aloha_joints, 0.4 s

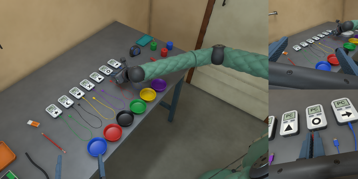R joints 71 9 -82 85 17 -68 -108, 934 214 31, 83 17 -54, 20 -98 0, 5. L joints 14 24 61 126 90 -96 134, 499 633 265, 88 -47 -7, -47 -82 -34, 110. Torso joints 562. Camera 207 656 869, 50 -42 -76, -64 -77 -1
[0.251, 0.428, 1.069, 2.197, 1.566, -1.668, 2.330, 1.00, 1.231, 0.161, -1.428, 1.479, 0.290, -1.193, -1.886, 0.04, 0.562]

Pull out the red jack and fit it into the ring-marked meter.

[0.251, 0.427, 1.068, 2.196, 1.566, -1.668, 2.330, 1.00, 1.221, 0.176, -1.432, 1.473, 0.283, -1.170, -1.887, 0.00, 0.562]
